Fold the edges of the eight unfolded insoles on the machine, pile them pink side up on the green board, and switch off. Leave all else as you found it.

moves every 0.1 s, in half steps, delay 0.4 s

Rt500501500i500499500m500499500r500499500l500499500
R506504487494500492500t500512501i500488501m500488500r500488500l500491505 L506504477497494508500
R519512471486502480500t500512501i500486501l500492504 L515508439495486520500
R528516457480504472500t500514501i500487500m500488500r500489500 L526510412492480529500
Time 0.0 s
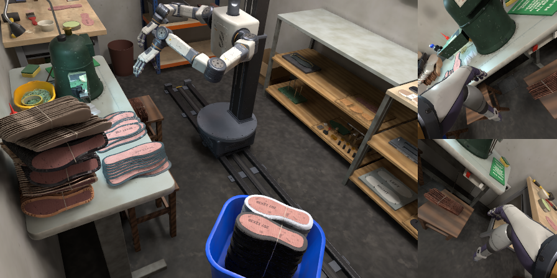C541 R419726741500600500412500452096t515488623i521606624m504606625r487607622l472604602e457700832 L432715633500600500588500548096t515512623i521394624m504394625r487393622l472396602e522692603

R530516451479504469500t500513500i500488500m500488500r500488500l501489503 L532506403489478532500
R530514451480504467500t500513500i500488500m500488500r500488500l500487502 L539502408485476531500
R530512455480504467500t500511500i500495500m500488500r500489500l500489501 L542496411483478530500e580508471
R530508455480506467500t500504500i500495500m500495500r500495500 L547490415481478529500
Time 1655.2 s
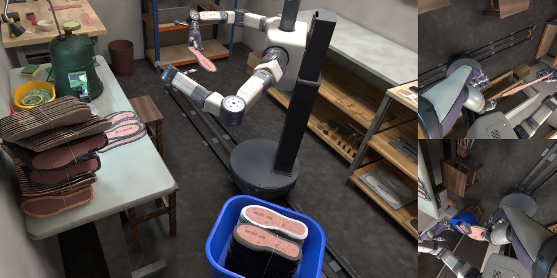C541 R495696660529500404493600498000t515537625i521550625m504554625r487548621l472549610e554677743 L498697589557501582515402490040t515481624i521426626m504426625r488425621l472424609e546681498

R500500500501500498500 B495508574
B495509578
B496510581
B496511583
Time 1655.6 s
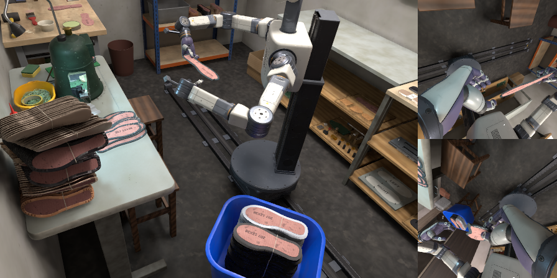C541 R491696633547500412494600497000t515537625i521550625m504554625r487548621l472549610e533677726 L508697564540501592517402493040t515481624i521426626m504426625r488425621l472424609e573681483

R501500498 B496511585
B497512586
B498512585
B498513587
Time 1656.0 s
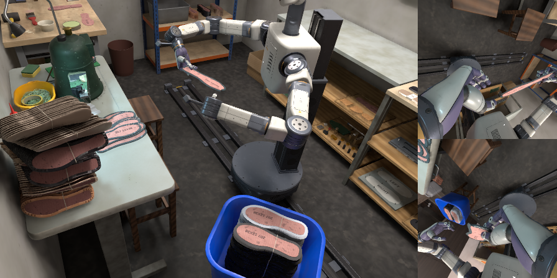C541 R493696604564500423495600496000t515537625i521550625m504554625r487548621l472549610e517677706 L523697540521501598518402497040t515481624i521426626m504426625r488425621l472424609e599681475

Rt505517494i499496498m501496498 B499513588
B501513589
L501500498 B501513588
B501513587
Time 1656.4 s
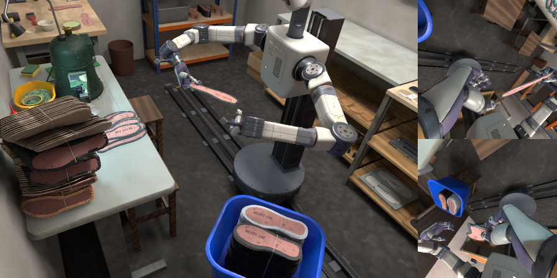C541 R502696568581500442497600495000t515537625i521550625m504554625r487548621l472549610e500677672 L548697513495501600518402501040t515481624i521426626m504426625r488425621l472424609e638681469

B503512586
B504511584
B504511584
B504510581
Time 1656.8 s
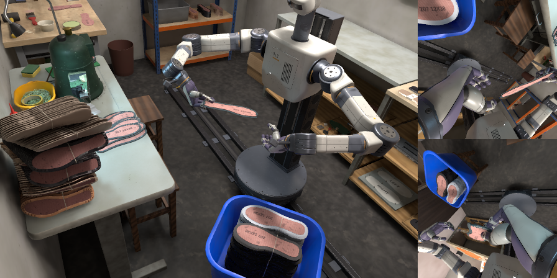C541 R520696533594500465498600495000t515537625i521550625m504553625r487548621l472549610e491677634 L578697492470500595517402506040t515481624i521426626m504426625r488425621l472424609e677681473

B504510578
B505509575
B505507572
B504506568
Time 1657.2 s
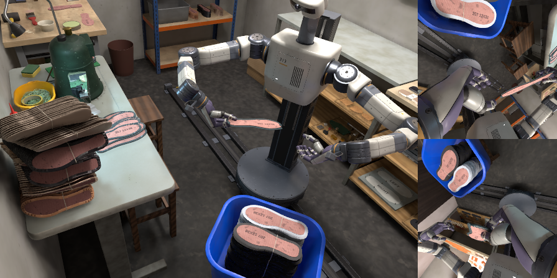C541 R544696505599500490499600494000t515537625i521550625m504553625r487548621l472549610e491677595 L611697479447501585515402510040t515481624i521426626m504426625r488425621l472424609e711681486

B505506565
B505505562
B504504557
B504504553
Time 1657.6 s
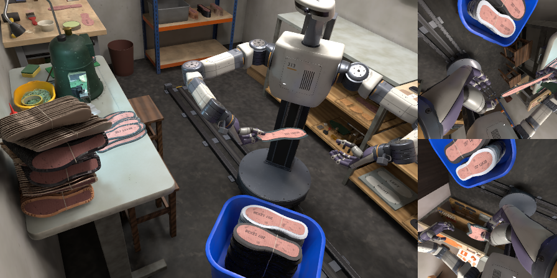C541 R570696485599500512501600494000t515537625i521550625m504553625r487548621l472549610e498677561 L641697475429500571512402513040t515481624i521426626m504426625r488425621l472424609e737681504

B504503548
B503502543
B502502539
B502502533
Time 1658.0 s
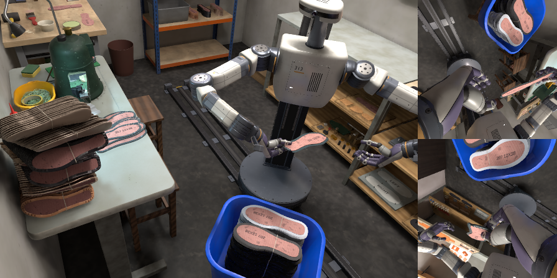C541 R596696472595500532502600494000t515537625i521550626m504553625r487548621l472549610e511677529 L667697477416500555509402515040t515481624i521426626m504426625r488425621l472424609e757681527

B502501527
B502501521
B501501516
B501501510
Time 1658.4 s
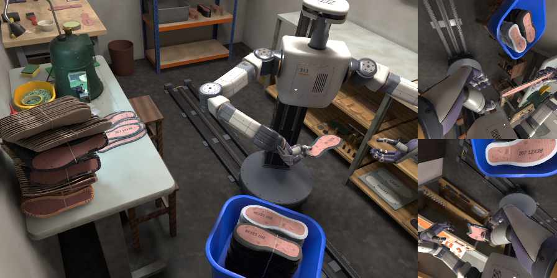C541 R612696468590500544502600495000t515537625i521550626m504553625r487548621l472549610e520677515 L682697481410501544507402517040t515481624i521426626m504426625r488425621l472424609e764681541

B501500505
hold
hold
hold
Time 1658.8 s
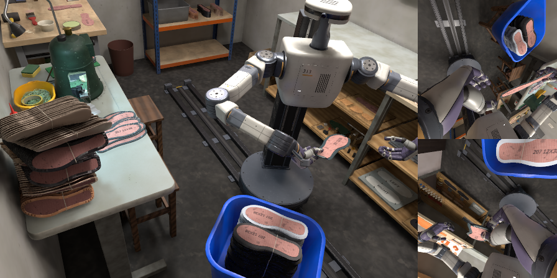C541 R620696466588500548503600495000t515537625i521550626m504553625r487548621l472549610e524677510 L688697483408501539507402517040t515481624i521426626m504426625r488425621l472424609e767681546

hold
hold
hold
hold
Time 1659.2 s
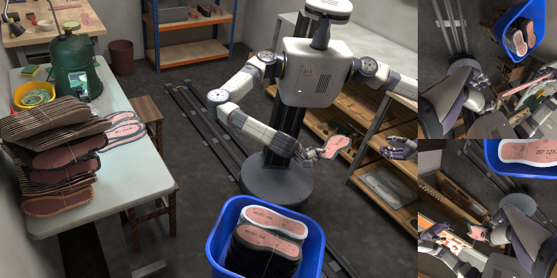C541 R620696466587500549503600495000t515537625i521550626m504553625r487548621l472549610e525677508 L689697483408501538506402517040t515481624i521426626m504426625r488425621l472424609e767681547

R484500497500522500500
R466500494500544500500
R448500492500558500500
R444500491503558499500
